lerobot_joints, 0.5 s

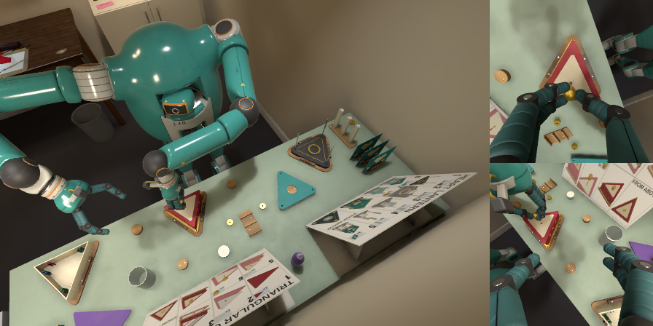R joints 126 119 -121 124 115 -48 58, 398 -346 211, 38 44 -82, 76 -65 1, 97, tips 0 -57 145, 12 56 147, -12 57 146. L joints 96 5 -66 72 78 -94 53, 410 -160 114, 1 -1 -100, -86 51 -1, 8, tips 0 14 145, 12 -10 146, -12 -13 147. Torso joints 466. Base. Camera 831 -95 886, -49 22 -85, 48 88 -5
{"right_j1.pos": 126.3, "right_j2.pos": 118.8, "right_j3.pos": -120.6, "right_j4.pos": 124.3, "right_j5.pos": 115.1, "right_j6.pos": -47.8, "right_j7.pos": 58.0, "right_grip.pos": 77, "right_thumb_x.pos": 0.0, "right_thumb_y.pos": -57.3, "right_thumb_z.pos": 145.2, "right_index_x.pos": 11.5, "right_index_y.pos": 55.9, "right_index_z.pos": 146.7, "right_middle_x.pos": -11.5, "right_middle_y.pos": 56.9, "right_middle_z.pos": 146.2, "left_j1.pos": 96.5, "left_j2.pos": 5.5, "left_j3.pos": -66.3, "left_j4.pos": 71.8, "left_j5.pos": 77.8, "left_j6.pos": -94.4, "left_j7.pos": 53.2, "left_grip.pos": 6, "left_thumb_x.pos": 0.0, "left_thumb_y.pos": 13.8, "left_thumb_z.pos": 145.1, "left_index_x.pos": 11.5, "left_index_y.pos": -10.2, "left_index_z.pos": 146.2, "left_middle_x.pos": -11.5, "left_middle_y.pos": -12.6, "left_middle_z.pos": 146.8, "t1.pos": 466.1, "forward.pos": 0.0, "left.pos": 0.0, "turn_left.pos": 0.0}

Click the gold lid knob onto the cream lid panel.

{"right_j1.pos": 126.3, "right_j2.pos": 118.8, "right_j3.pos": -120.6, "right_j4.pos": 124.3, "right_j5.pos": 115.1, "right_j6.pos": -47.8, "right_j7.pos": 58.0, "right_grip.pos": 77, "right_thumb_x.pos": 0.0, "right_thumb_y.pos": -57.7, "right_thumb_z.pos": 145.2, "right_index_x.pos": 11.5, "right_index_y.pos": 55.5, "right_index_z.pos": 146.6, "right_middle_x.pos": -11.5, "right_middle_y.pos": 56.5, "right_middle_z.pos": 146.3, "left_j1.pos": 94.3, "left_j2.pos": 4.8, "left_j3.pos": -67.8, "left_j4.pos": 71.1, "left_j5.pos": 76.0, "left_j6.pos": -92.5, "left_j7.pos": 52.7, "left_grip.pos": 0, "left_thumb_x.pos": 0.0, "left_thumb_y.pos": -1.6, "left_thumb_z.pos": 138.4, "left_index_x.pos": 11.5, "left_index_y.pos": 1.0, "left_index_z.pos": 141.3, "left_middle_x.pos": -11.5, "left_middle_y.pos": 1.8, "left_middle_z.pos": 140.9, "t1.pos": 466.1, "forward.pos": 0.2, "left.pos": 0.1, "turn_left.pos": 0.0}
